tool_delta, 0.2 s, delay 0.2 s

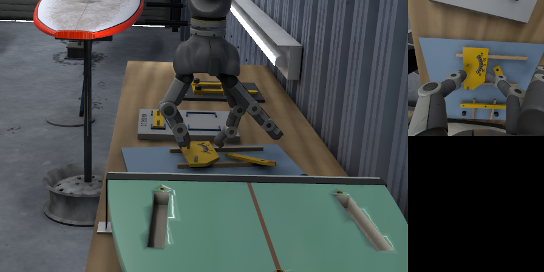R 15 359 1137, 0 100 0, 98 0 20, 41, tips 0 -33 176, 30 124 157, 0 31 178, -30 124 157. Camera 414, 1 30 95, 100 -5 0

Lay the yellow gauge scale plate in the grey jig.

R501500511500499501490t500504500i500500500m500495500r500500500
